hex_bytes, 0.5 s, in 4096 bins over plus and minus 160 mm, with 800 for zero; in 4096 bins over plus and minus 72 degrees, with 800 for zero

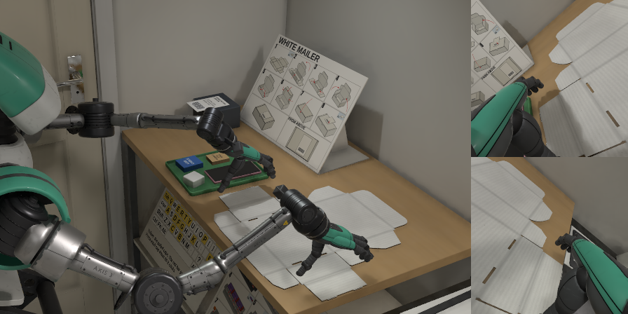R 231 972 1283, 1 100 1, 89 -1 45, 96, tips 15 -31 112, 21 124 112, 4 125 113, -13 126 109, -29 121 89. L 50 964 1611, 0 100 -1, -85 -1 -52, 96, tips 15 32 111, 21 -124 112, 4 -125 112, -13 -126 109, -29 -119 90. Base. Camera 1834, 1 48 88, 100 -2 0

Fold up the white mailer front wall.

8268059FF8197F77FC00080080080080080080080080080080080080080080080081D7E4A2E8117FD800000800800800800800800800800800800800800800800800804800800
